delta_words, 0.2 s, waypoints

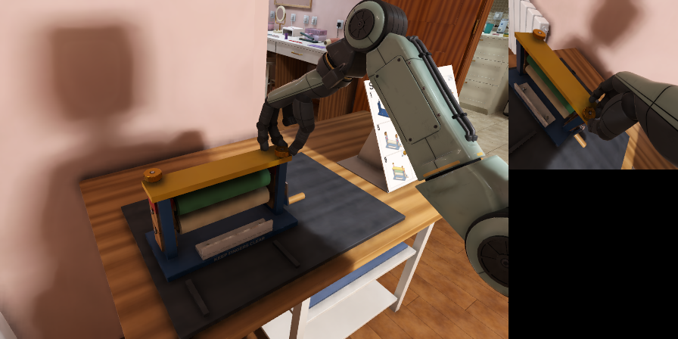R 71 281 566, 0 100 0, -79 0 62, 23, tips 13 43 146, 31 100 152, 7 69 149, -14 52 68. Base. Camera 474, 1 51 86, 100 -2 0

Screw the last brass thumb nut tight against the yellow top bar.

R left 6 near 4 tipaway 0 close 19t509526490i499496500m500486493r500499500 B500500500
